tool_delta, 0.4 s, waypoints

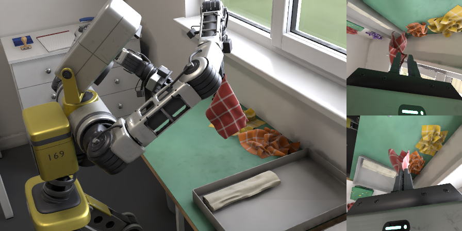R 125 555 1210, 13 99 6, 33 -10 94, 2. L 1 655 1271, 83 47 -30, 34 0 94, 19. Base. Camera 875, -3 50 86, 100 5 0

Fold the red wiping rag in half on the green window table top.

R501499500500500500498 L500500500 B500500500
